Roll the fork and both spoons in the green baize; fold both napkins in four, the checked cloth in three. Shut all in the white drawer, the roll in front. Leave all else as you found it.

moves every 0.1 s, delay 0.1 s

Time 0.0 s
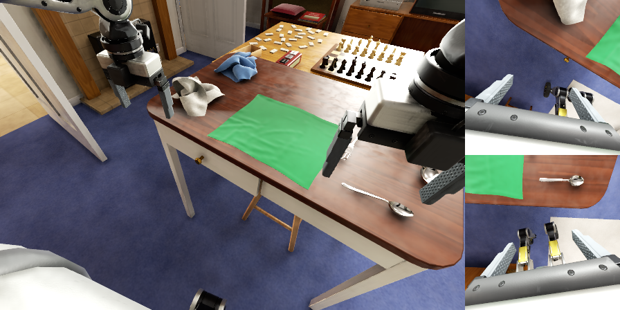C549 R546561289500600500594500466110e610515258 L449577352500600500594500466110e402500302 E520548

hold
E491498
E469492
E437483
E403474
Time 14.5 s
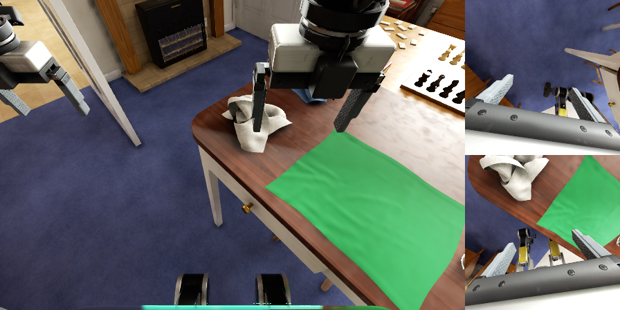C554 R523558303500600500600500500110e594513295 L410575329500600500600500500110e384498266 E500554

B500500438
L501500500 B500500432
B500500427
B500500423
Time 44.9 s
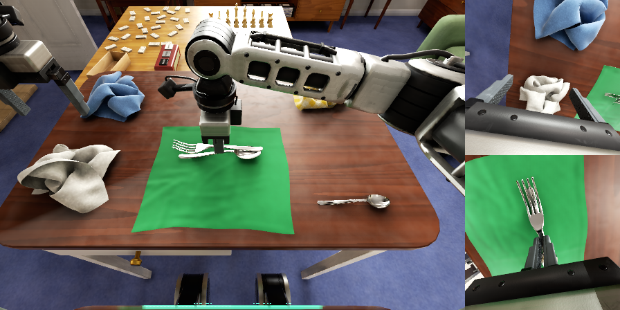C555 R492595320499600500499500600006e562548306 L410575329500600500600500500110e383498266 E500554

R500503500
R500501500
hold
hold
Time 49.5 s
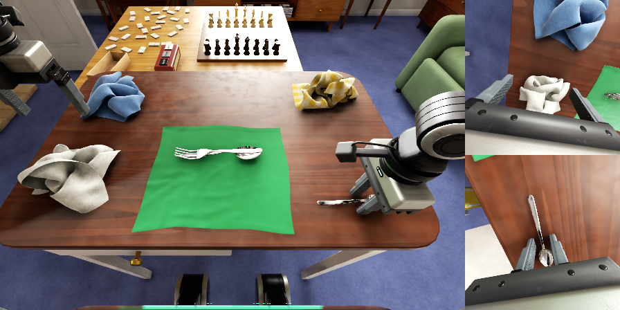C555 R562600292500600500499500600028e625538257 L410575329500600500600500500110e383498266 E500554

hold
hold
R500500500500500500472
hold
hold
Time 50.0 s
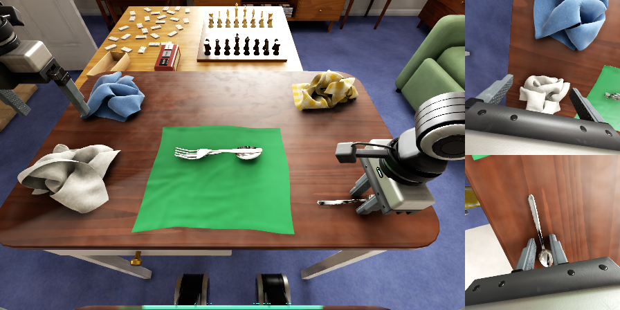C555 R562601292500600500499500600013e625539257 L410575329500600500600500500110e383498266 E500554

hold
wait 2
R499494500
R498487500
R497477502
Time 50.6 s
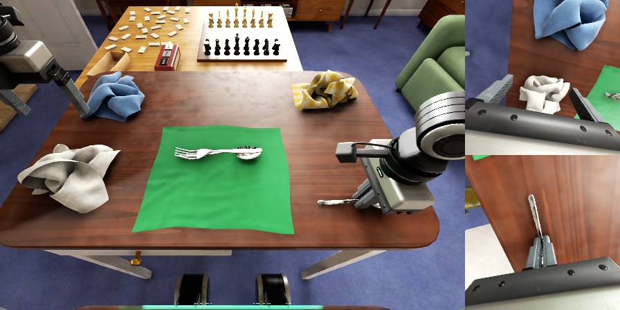C555 R562600292500600500499500600004e625538257 L410575329500600500600500500110e383498266 E500554

R493470504
R485471507
R476477512
R466487517
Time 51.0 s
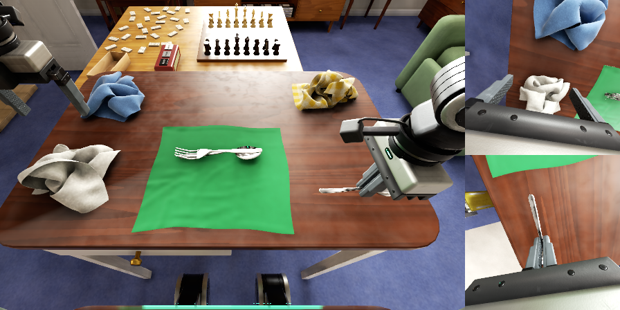C554 R557587294500600500499500600004e621537266 L410575329500600500600500500110e383498266 E500554

R458494521
R454499522e461505550
R453500523e458503545
R453500523
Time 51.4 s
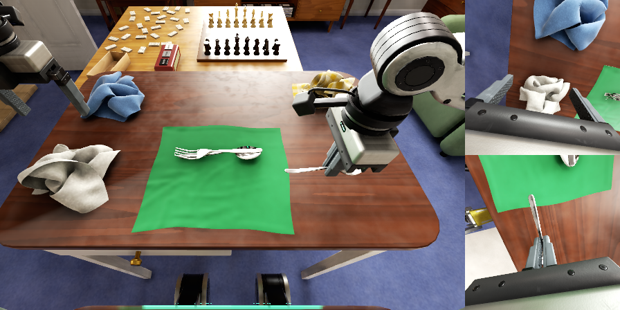C555 R541585302500600500499500600004e610540283 L410575329500600500600500500110e383498266 E500554

R453500523
R453500523
R453500523
R453500523
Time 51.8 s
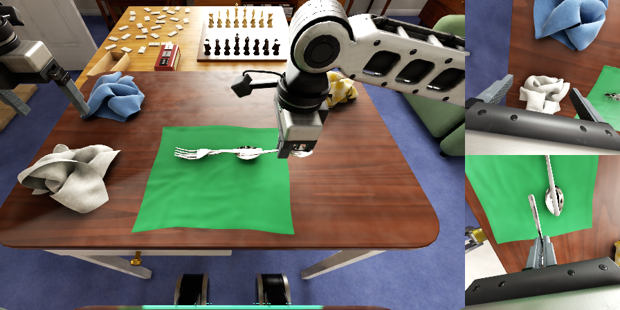C555 R518585313500600500499500600004e585541301 L410575329500600500600500500110e383498266 E500554

R454500523
R456502522
R459505520
R466511515
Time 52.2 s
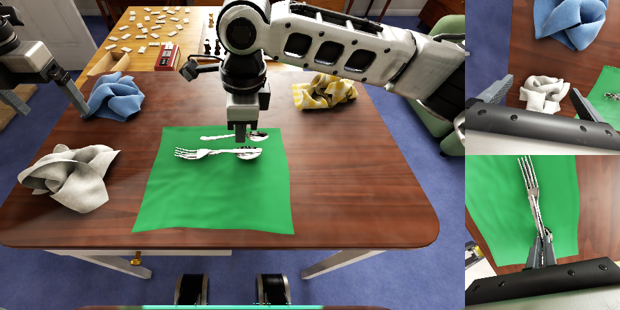C555 R498585322500600500499500600004e565541307 L410575329500600500600500500110e383498266 E500554

R475517510
R485521505
R493521503
R497517501500500500500
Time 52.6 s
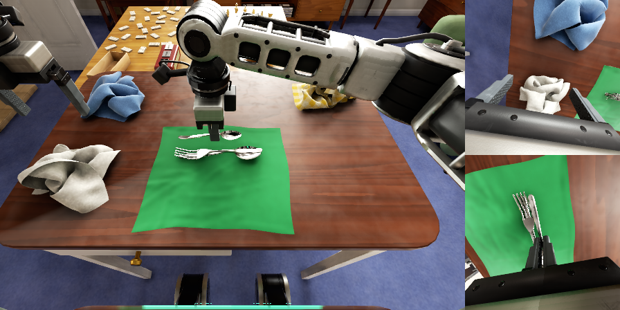C555 R489593326500600500499500600004e558544307 L410575329500600500600500500110e383498266 E500554

R499513500
R500510500
R501509500
R501506500
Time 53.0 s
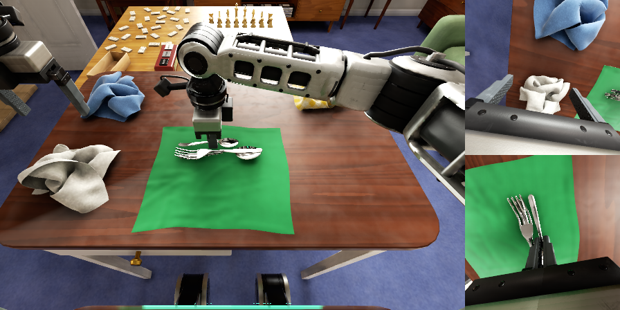C555 R488598326500600500499500600004e557546306 L410575329500600500600500500110e383498266 E500554

R500503500
R500501500
hold
R500500500
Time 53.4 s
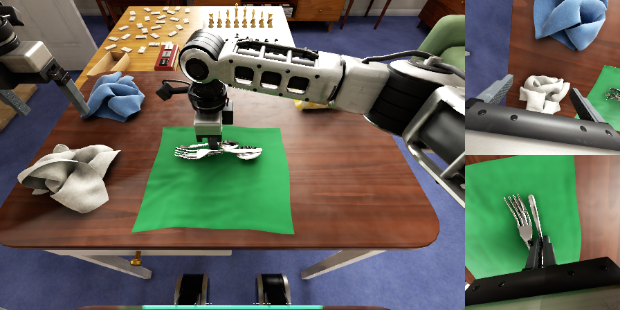C555 R488599326500600500499500600004e557547306 L410575329500600500600500500110e383498266 E500554

hold
R500500500500500500510
hold
hold
hold
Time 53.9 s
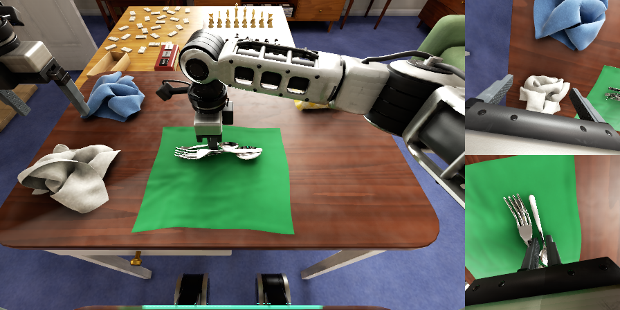C555 R488600326500600500499500600014e557547306 L410575329500600500600500500110e383498266 E500554

R500497500
R500492500
R500485500e500488503
R500480500e500487503
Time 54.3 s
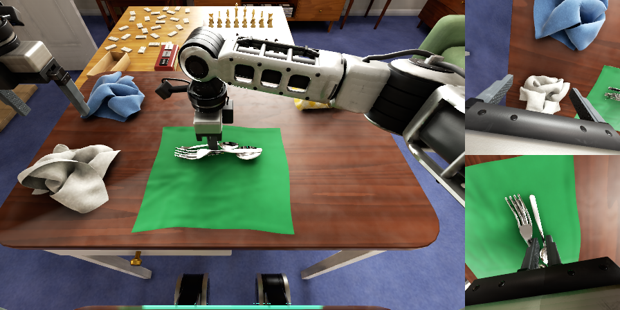C555 R488597326500600500499500600014e558545307 L410575329500600500600500500110e383498266 E500554

R500478500e500490502
R500478500e499490502
R500483500e499491502
R500490500
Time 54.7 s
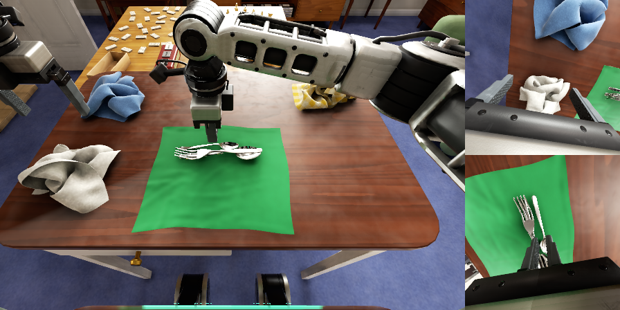C555 R488588326500600500499500600014e557541307 L410575329500600500600500500110e383498266 E500554

R500495500
hold
R500500500
hold
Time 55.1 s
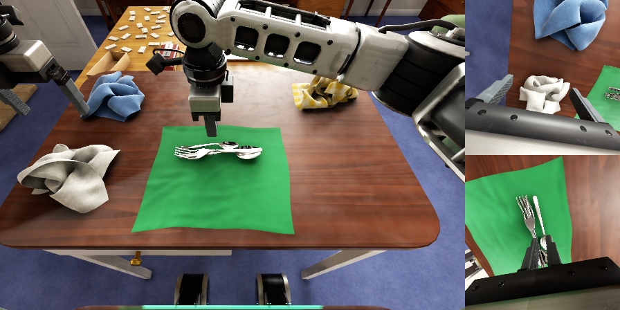C555 R488586326500600500499500600014e557540308 L410575329500600500600500500110e383498266 E500554

hold
L499500500
L497499499500499500500
L495497499500498500500
L492496498501498500500
L489495497501497501500e497497492
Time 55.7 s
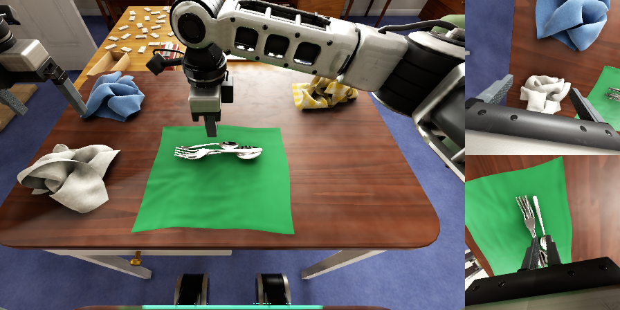C555 R488586326500600500499500600014e557540308 L409575329500600500600500502110e383498265 E500554

L487494496501496501500e497496491
L485493496501495500500e496498489
L483494494501494500500e494500486
L481493493501493500500e494500485
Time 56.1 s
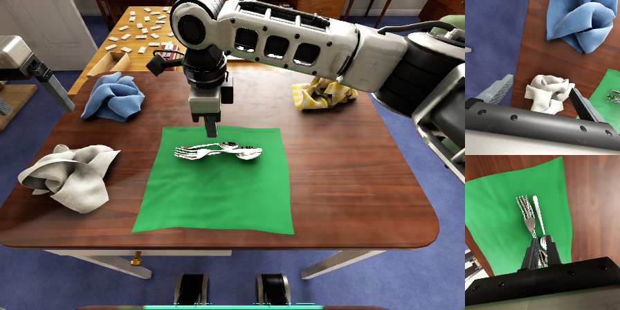C554 R488586326500600500499500600014e557540308 L403572327499600502600500507110e381498260 E500554

L481493492502493499500e494501483
L480493491502493499500e493503482
L480494490501492499500e492505482
L481495489501492498500e493505482
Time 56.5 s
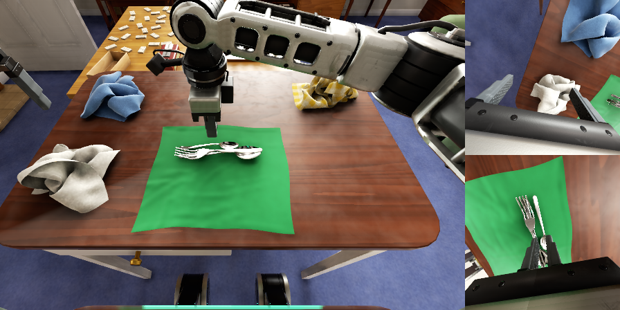C555 R488586326500600500499500600014e557540308 L394569323500600505598499519110e377499251 E500554

L483497488501492497500e493508481
L484498488501492496500e492511481
L486500488501493495500e492513481
L489502488501493495500e493514483
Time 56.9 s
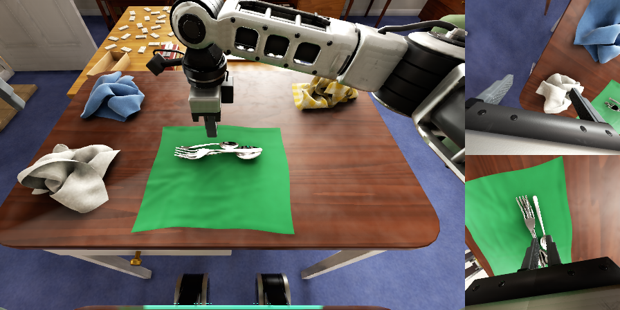C555 R488586326500600500499500600014e557540308 L387568318505600507595493531110e374504242 E500554

L493504489500494494500
L496506491500495494500
L499507492500495493500e494521489
L504508494500496492500e494525491
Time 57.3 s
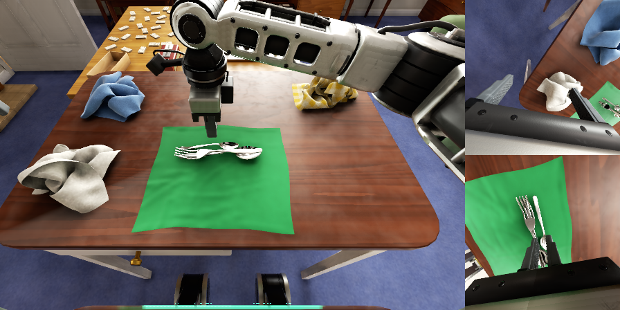C555 R488586326500600500499500600014e557540308 L384569314513599508591485538110e372509238 E500554

L508509497500498492500e495525494
L511509499500499493500e497522500
L514509502500500493500e497524502
L518508503499501493500e497524506
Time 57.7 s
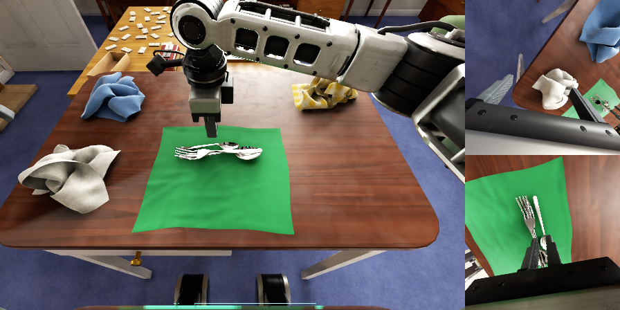C554 R488586326500600500499500600014e557540308 L388573313525596510587473542110e369522236 E500554

L521506506499503493500
L523505508499504494500
Re500500501 L524502510499505495500e501517516
L525500510499506496500e502513518
